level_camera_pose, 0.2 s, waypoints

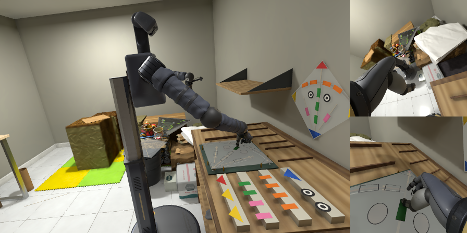R 371 533 1061, -16 93 33, 79 -8 60, 16, tips 16 25 124, 15 69 125, 6 44 74, -10 41 66, -21 39 59. L 101 284 1527, 0 100 0, 19 0 -98, 33, tips 15 -23 125, 24 -71 126, 6 -71 125, -10 -40 66, -21 -39 59. Base. Camera 1427, -3 27 96, 99 11 0
R593633515484593533579492560016t500500500i500500500m500500500r500500500l500500500 L525571632500600500519500402033t500500500i500500500m500500500r500500500l500500500 B500500500

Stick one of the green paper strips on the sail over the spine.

R593634515485593532579492560016t499500500
